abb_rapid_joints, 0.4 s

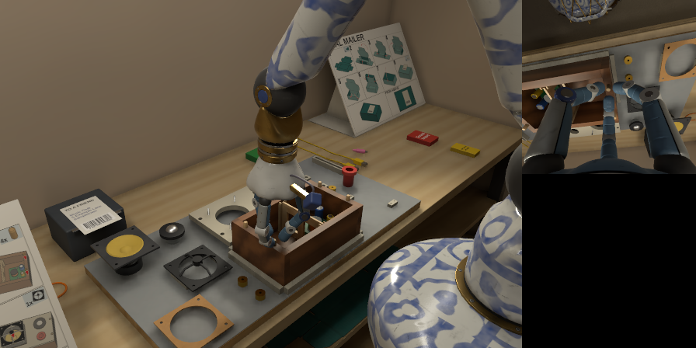R joints -33 23 -18 127 14 31 -46, 405 108 123, 2 1 -100, 64 77 2, 15, tips 0 -16 146, 13 8 146, -13 8 146. Torso joints 593. Base. Camera -30 545 584, 64 -60 -49, -68 -73 0
MoveAbsJ [-33.2,22.5,-18.3,127.4,14.2,30.6,-46.3], vmax, fine, tool0;
g_MoveTo 14.8;
Set_thumb [0.0,-15.6,146.1];
Set_index [13.2,7.7,146.3];
Set_middle [-13.3,7.7,146.2];
Set_torso [592.8];
Set_base [0.0,0.0,0.0];

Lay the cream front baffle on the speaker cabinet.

MoveAbsJ [-28.0,23.9,-18.1,119.5,12.4,37.6,-53.2], vmax, fine, tool0;
g_MoveTo 23.2;
Set_thumb [0.0,-19.6,146.1];
Set_index [16.2,9.7,146.2];
Set_middle [-17.3,10.2,146.2];
Set_base [-0.1,0.1,0.0];
